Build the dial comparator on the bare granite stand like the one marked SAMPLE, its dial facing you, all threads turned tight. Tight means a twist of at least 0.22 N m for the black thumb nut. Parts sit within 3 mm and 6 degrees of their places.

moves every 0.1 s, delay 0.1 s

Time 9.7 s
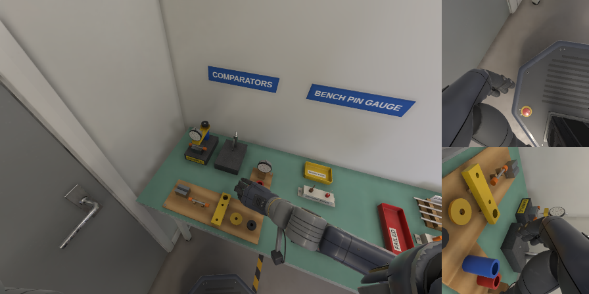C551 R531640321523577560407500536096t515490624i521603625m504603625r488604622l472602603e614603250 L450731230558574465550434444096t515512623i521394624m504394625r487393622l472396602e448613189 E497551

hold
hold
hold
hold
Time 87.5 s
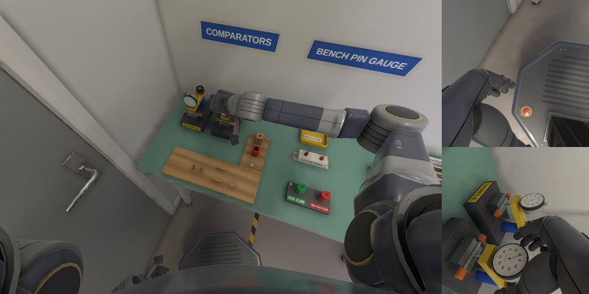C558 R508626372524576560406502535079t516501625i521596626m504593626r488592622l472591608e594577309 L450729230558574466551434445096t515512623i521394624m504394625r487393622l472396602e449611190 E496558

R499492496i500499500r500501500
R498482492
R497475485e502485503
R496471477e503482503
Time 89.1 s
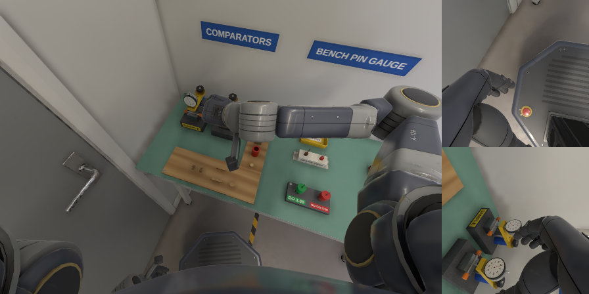C558 R504605342524576560406502535085t516497625i521596626m504596626r488597621l472597606e594568312 L450729231558574466551434445096t515512623i521394624m504394625r487393622l472396602e449611190 E496558

hold
hold
hold
hold
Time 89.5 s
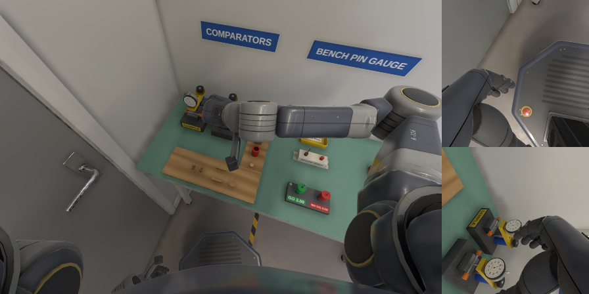C558 R504605342524576560406502535085t516497625i521596626m504596626r488597621l472597606e594568312 L450729230558574466551434445096t515512623i521394624m504394625r487393622l472396602e449611190 E496558

done
